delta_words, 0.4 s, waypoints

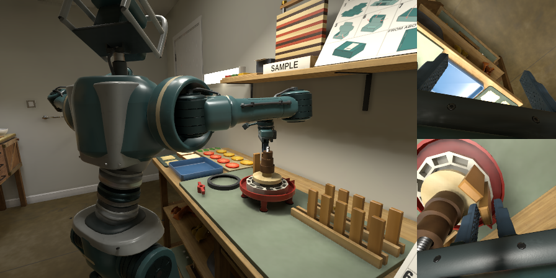R 242 272 930, 1 100 0, 10 0 99, 24. L -380 108 1062, 0 100 0, -82 0 57, 110. Base. Camera 461, 0 20 98, 100 2 0

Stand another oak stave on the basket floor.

R right 5 up 40 near 5 cw 1 open 5 L right 0 B500500500
